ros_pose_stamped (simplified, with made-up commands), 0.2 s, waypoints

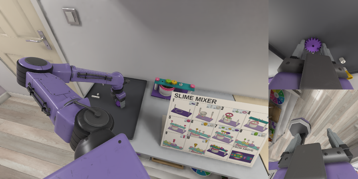R 347 -376 240, 0 0 -100, 0 -100 0, 94. L 264 526 17, 0 0 -100, -11 99 0, 58. Base. Head 58 46. Camera 93 68 647, 37 59 -72, 85 -53 0
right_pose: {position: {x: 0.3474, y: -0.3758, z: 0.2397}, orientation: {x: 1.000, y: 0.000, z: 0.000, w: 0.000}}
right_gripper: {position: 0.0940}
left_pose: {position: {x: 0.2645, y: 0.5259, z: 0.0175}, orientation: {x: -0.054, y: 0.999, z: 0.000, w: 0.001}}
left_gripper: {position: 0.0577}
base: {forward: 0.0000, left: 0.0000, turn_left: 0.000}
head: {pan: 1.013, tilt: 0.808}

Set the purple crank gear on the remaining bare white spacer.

right_pose: {position: {x: 0.3474, y: -0.3757, z: 0.2397}, orientation: {x: 1.000, y: 0.000, z: 0.000, w: 0.000}}
left_pose: {position: {x: 0.2676, y: 0.5252, z: 0.0353}, orientation: {x: -0.063, y: 0.998, z: 0.000, w: 0.001}}
left_gripper: {position: 0.0453}
base: {forward: 0.0000, left: 0.0001, turn_left: 0.000}
head: {pan: 1.011, tilt: 0.808}
